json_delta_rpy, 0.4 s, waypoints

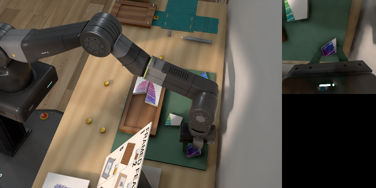R 806 -18 26, 0 0 -100, 95 32 0, 51. Base. Camera 865 -633 1039, -24 59 -77, 92 39 0

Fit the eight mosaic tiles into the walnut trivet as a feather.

{"arm": {"position": {"x": -9.9, "y": 5.0, "z": 35.9}, "rotation": {"roll": -0.2, "pitch": 0.6, "yaw": 6.3}, "grip": 0.42}, "base": {"forward": -0.2, "left": -0.1, "turn_left": 0.0}}
